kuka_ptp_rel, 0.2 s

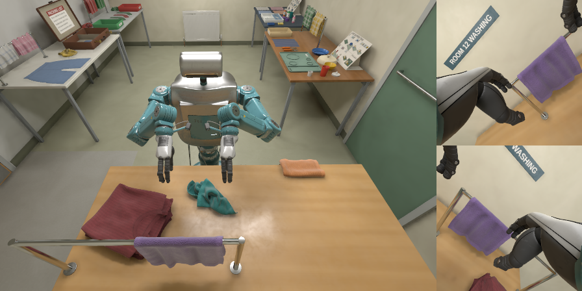R joints 90 15 -43 92 26 -98 42, 640 -105 1202, 38 0 -93, 93 0 38, 63, tips 15 8 125, 22 86 126, 4 86 125. L joints 95 18 -49 91 32 -96 47, 641 105 1202, 37 0 -93, -93 0 -37, 63, tips 15 -8 124, 21 -86 125, 4 -86 125. Torso joints 275. Base. Camera 1072 78 1793, -70 0 -72, 0 100 -1

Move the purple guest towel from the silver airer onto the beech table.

R: PTP_REL {A1 0.06, A2 -0.13, A3 -0.08, A4 -0.10, A5 -0.06, A6 -0.01, A7 0.03}
R: GRIP(63.6)
L: PTP_REL {A1 -0.07, A2 0.14, A3 0.06, A4 0.08, A5 0.05, A6 0.04, A7 -0.03}
L: GRIP(63.8)
SET_base({forward 36.1, left -31.8, turn_left 0.00})
